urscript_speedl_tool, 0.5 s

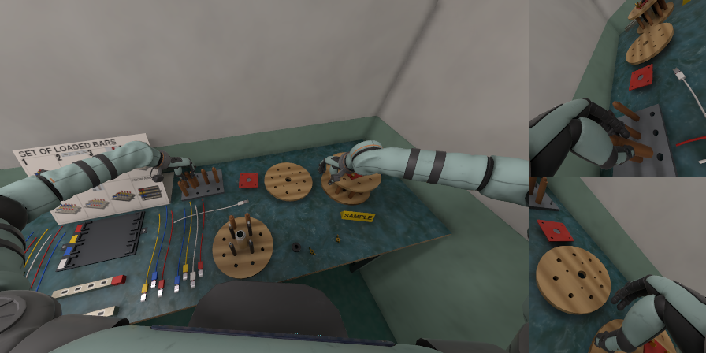R 225 492 417, 0 100 0, -29 0 96, 42, tips 13 12 105, 20 66 105, 6 67 106. L -301 533 453, 0 100 0, -70 0 -72, 11, tips 13 -25 104, 20 -46 104, 5 -51 105. Base. Head 3 49. Camera 663, 0 76 65, 100 0 0

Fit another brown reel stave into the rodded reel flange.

speedl(in_tool([0.000, 0.000, 0.000, 0.00, 0.00, 0.00]), a=5) # right
rq_move(120) # right
set_thumb([0.000, 0.000, 0.000]) # right
set_index([0.000, 0.000, 0.000]) # right
set_middle([0.000, 0.000, 0.000]) # right
speedl(in_tool([0.132, -0.025, -0.163, 0.00, -0.01, 0.00]), a=5) # left
rq_move(255) # left
set_thumb([0.000, -0.005, -0.001]) # left
set_index([0.000, 0.000, 0.000]) # left
set_middle([0.000, 0.005, -0.001]) # left
set_base([0.000, 0.000, 0.000])
set_head([0.00, 0.00])
